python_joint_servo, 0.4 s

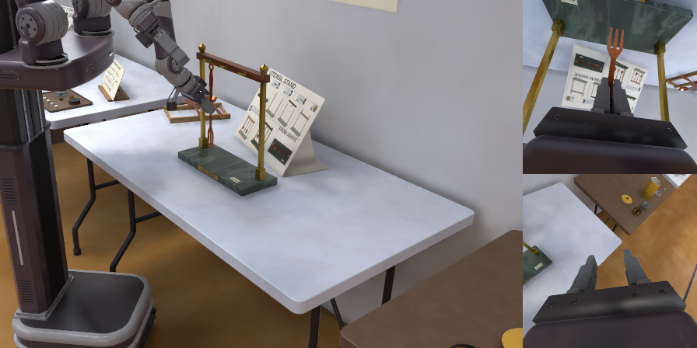R joints 16 -19 43 115 4 -9 145, 462 -312 1260, 73 -23 -64, 7 -92 40, 48. L joints -36 52 18 99 95 -41 -18, 465 70 1000, 46 47 -75, -70 71 1, 9. Torso joints 884. Base. Camera 776 -1724 1622, -7 90 -42, 100 9 3
right.servo_j([0.287, -0.329, 0.748, 2.014, 0.071, -0.165, 2.534])
right.gripper.move(0.048)
left.servo_j([-0.636, 0.908, 0.307, 1.729, 1.653, -0.714, -0.317])
left.gripper.move(0.009)
torso.move(0.884)
base.move(0.000, 0.000, 0.000)

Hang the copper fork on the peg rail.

right.servo_j([0.287, -0.330, 0.748, 2.016, 0.071, -0.165, 2.534])
left.servo_j([-0.599, 0.916, 0.312, 1.713, 1.610, -0.710, -0.311])
left.gripper.move(0.000)
